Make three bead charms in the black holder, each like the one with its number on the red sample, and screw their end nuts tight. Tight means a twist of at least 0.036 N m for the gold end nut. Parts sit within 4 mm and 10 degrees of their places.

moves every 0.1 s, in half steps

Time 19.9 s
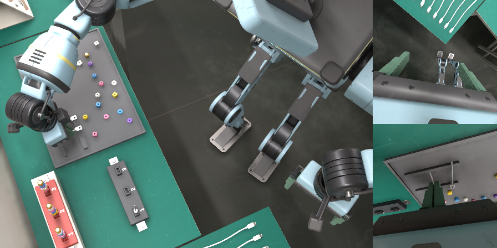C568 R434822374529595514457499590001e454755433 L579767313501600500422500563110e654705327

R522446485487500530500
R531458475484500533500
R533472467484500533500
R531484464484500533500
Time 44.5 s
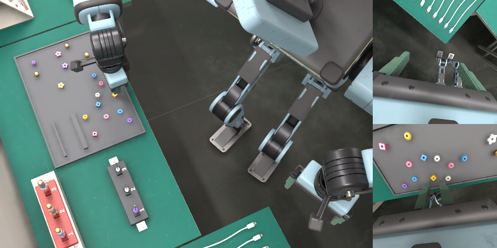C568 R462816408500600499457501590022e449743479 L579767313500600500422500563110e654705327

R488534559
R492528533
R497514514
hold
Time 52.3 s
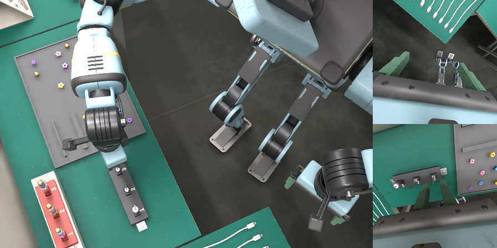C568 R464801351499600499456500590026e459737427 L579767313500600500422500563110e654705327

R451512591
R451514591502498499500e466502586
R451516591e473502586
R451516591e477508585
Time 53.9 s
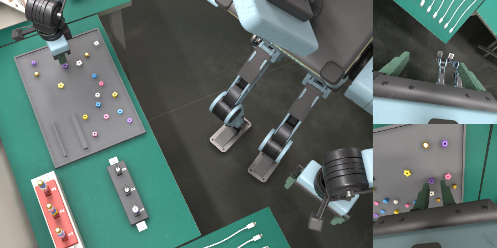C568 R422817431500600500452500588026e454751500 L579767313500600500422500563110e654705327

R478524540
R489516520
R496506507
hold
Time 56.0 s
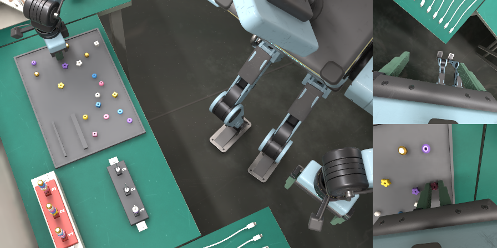C568 R419826436500600500452500588017e455754502 L579767313501600500422500563110e654705327

R504460493
R519452465
R534456436e487474462
R543466416e481468444
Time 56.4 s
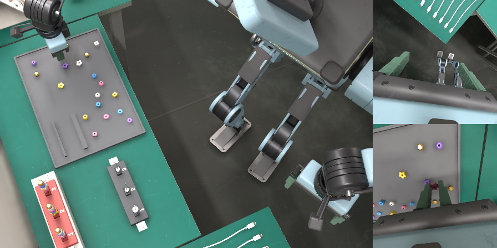C568 R421817431500600500452500588017e453751498 L579767313501600500422500563110e654704327

R547476409500502500500e481470436
R550482407
R550480407
R550482407
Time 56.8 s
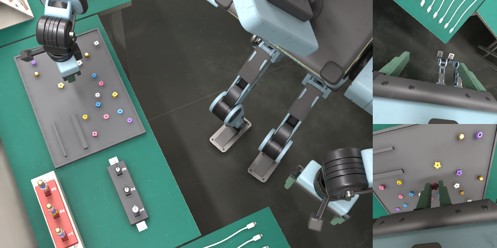C568 R433811409499600500453499588017e449745482 L579767313501600500422500563110e654705327

R550482407
R550480407498502500500e499474413
R550480407
R548480407
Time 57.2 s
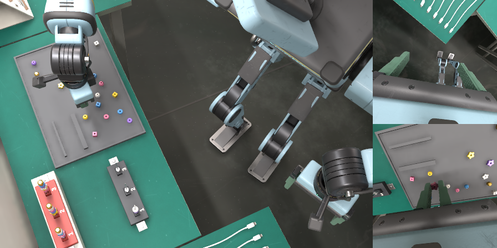C568 R442807390500600500454500589017e449740463 L579767313501600500422501563110e654705327

R548482407500502500500
R550482407
R550480407e526484410
R550482407498502500500e532486413
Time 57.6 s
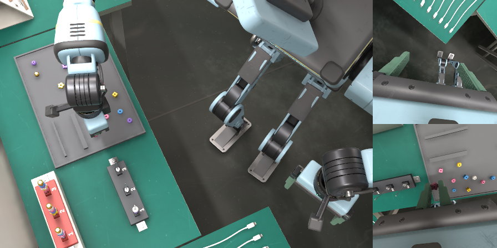C568 R454803367500600501455499589017e453737443 L579767313501600500422501563110e654705327

R550486407e537494408
R548494407e543502410
R548498405
R550502407
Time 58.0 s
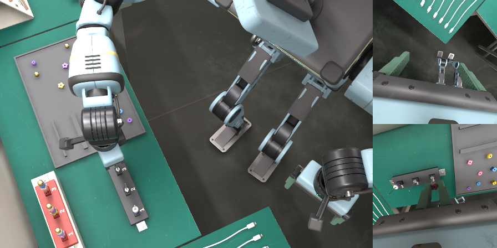C568 R464801349500600500456500590017e463737422 L579767313501600500422501563110e654705327

R550502407500502500500
R547502409
R544504414
R535504432
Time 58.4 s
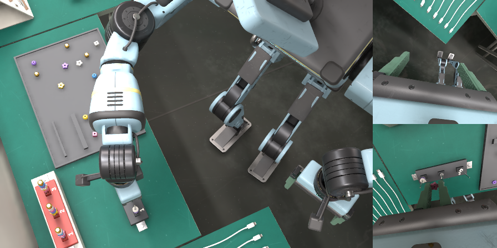C568 R476801326500600501457499590017e479743402 L579767313501600500422501563110e654705327

R524502454
R510502478
R502500492
hold
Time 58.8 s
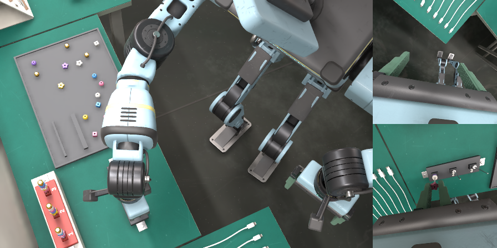C568 R479802320500600501457500590017e488746396 L579767313501600500422500563110e654705327

hold
R504506501
R505512503
R503514503
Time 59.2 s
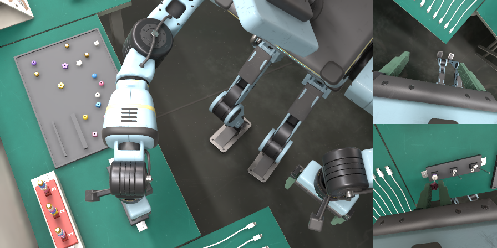C568 R480803320500600500457500590017e487746397 L579767313501600500422500563110e654705327

R500512500
R500510500
R502510500
hold
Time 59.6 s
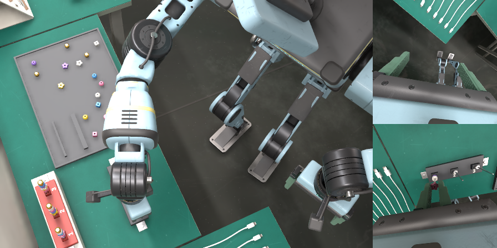C568 R480805320500600500457500590017e487747397 L579767313501600500422500563110e654705327

hold
hold
R500516500
R500534500
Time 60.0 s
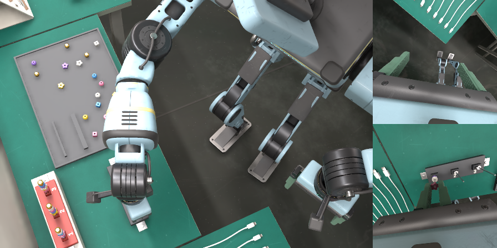C568 R480808320500600500457500590017e486748397 L579767313501600500422500563110e654705327

R500538500
R500532500
R500522500
R500510500498500500508
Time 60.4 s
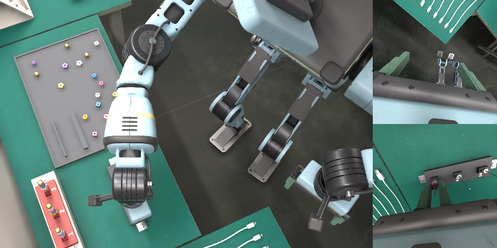C568 R480814320500600500457500590017e486751396 L579767313501600500422500563110e654705327

hold
hold
R500500500
R500498500
R500480500
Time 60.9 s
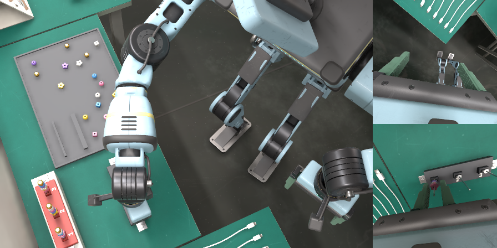C568 R480813320500600500457500590025e485751397 L579767313501600500422500563110e654705327

R500458502500500500497
R495438513500498500500
R488434530502496500497
R475458558502488500500e441452556 Le498500500
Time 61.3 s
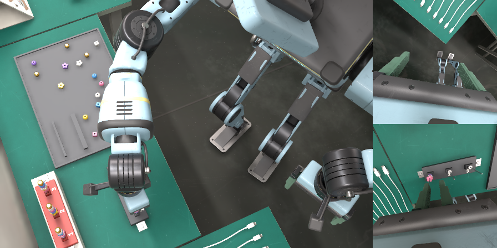C568 R478801325500600500454500589021e482744400 L579767313501600500422500563110e654705327

R467490583500480500500
R462504596500474500500
R462504596500468498500
R462506594500466498500
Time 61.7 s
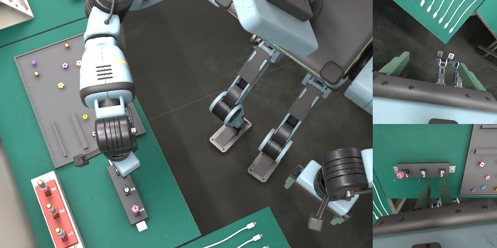C568 R470801346500600499436500577021e465738419 L579767313500600500422500563110e654705327

R463508590502464500500
R466512588502464500500
R466520586502464500500e463502582
R467528585502464499500e468510579
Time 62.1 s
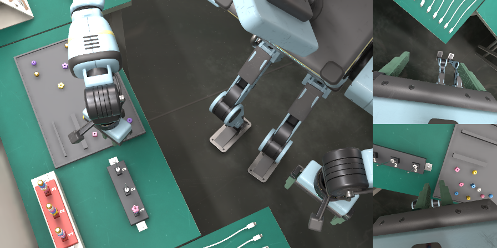C568 R463805365499600500418500557021e454738438 L579767313500600500422500563110e654705327

R464530586502464499500e472516582
R464534588500466500500e476516589
R466536588500468500500
R467536585502472500500
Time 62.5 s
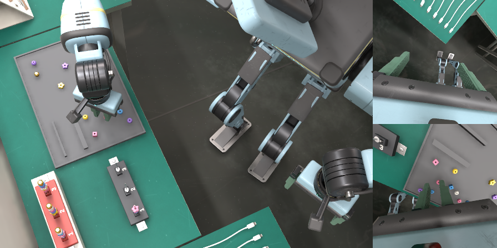C568 R455812384500600500406500534021e449742457 L579767313500600500422500563110e654705327

R468540579502478500500
R477540560500486500500
R485534537500492500500
R494520517
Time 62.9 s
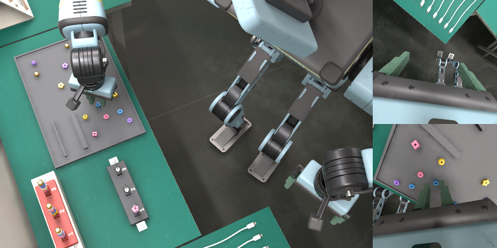C568 R451819395500600500403500525021e448747470 L579767313500600500422500563110e654705327

hold
R500500500
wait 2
R500508500500504500500
R500518500500506500500
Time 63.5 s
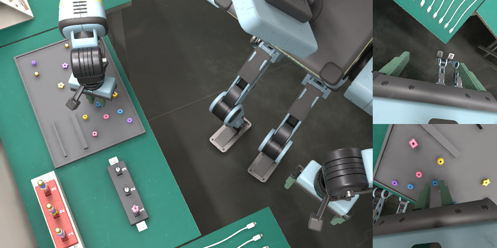C568 R451821396500600500403500526021e447748471 L579767313501600500422500563110e654705327

R500524500
R498520500500502500497
R498514500e499496496
R500508500e501496496
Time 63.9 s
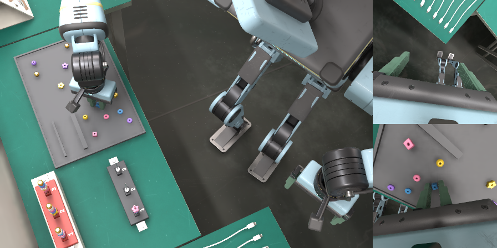C568 R450825396500600500404500528018e447749470 L579767313501600500422500563110e654705327

hold
hold
R500500500500500500497
hold
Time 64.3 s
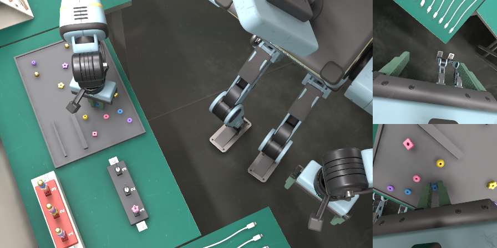C568 R450825396500600500404500528015e447749470 L579767313501600500422500563110e654705327

R500500500500500500497
hold
R500500500500500500497
hold
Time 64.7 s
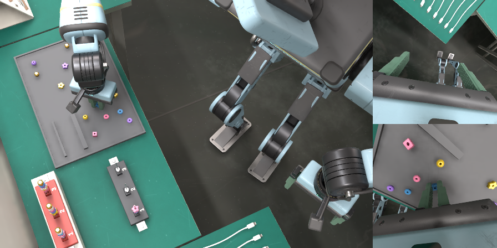C568 R450825396500600500404500528012e447749469 L579767313501600500422500563110e654705327

R500498500
R500480500
R503458495500502500500
R512446470500510500500
